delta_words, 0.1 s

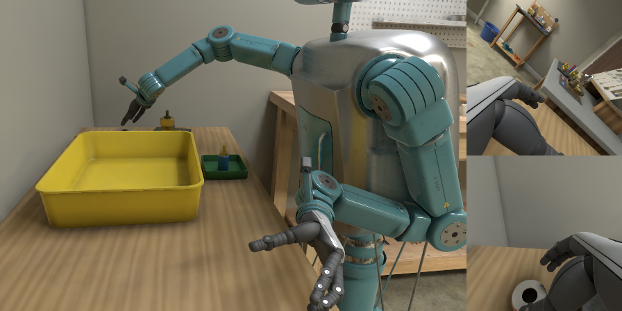R -373 325 1296, -60 80 6, 13 2 99, 67, tips 16 5 125, 22 87 126, 4 87 125. L 85 312 420, -78 13 -61, -62 -17 77, 96, tips 15 12 123, 21 -106 124, 4 -106 125. Base. Camera 390, 1 33 95, 100 -4 0

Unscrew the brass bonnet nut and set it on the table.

R right 29 up 21 away 2 tipnear 4 cw 12 tipright 7 open 1t499500500i500501500m500500500 L right 0 tipaway 0 B500500500
